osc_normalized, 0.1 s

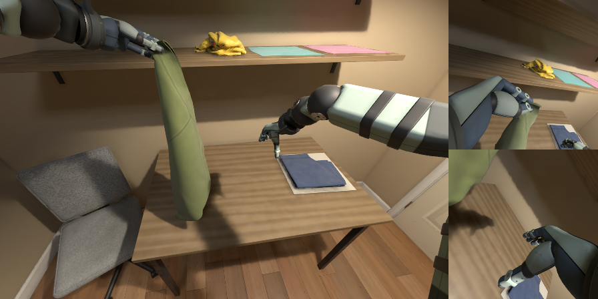R 591 -202 1161, 0 0 -100, 97 25 0, 81, tips 13 -11 103, 18 89 104, 3 90 105, -10 90 102. L 596 104 1464, 24 -88 -42, -96 -26 0, 0, tips 10 -32 105, 18 -41 105, 3 -42 106, -11 -39 102. Base. Head -5 38. Camera 141 -7 1514, 78 -7 -62, -8 -100 0

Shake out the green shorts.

[0.000, 0.000, 0.000, 0.000, 0.000, 0.000, -1.00, 0.000, 0.000, 0.000, 0.000, 0.000, 0.000, 0.000, 0.000, 0.000, 0.000, 0.000, 0.000, 0.000, 0.000, 0.000, 0.000, 0.000, 0.000, 1.00, 0.000, 0.000, 0.000, 0.000, 0.000, 0.000, 0.000, 0.000, 0.000, 0.000, 0.000, 0.000, 0.000, 0.000, 0.000, 0.000, 0.000]
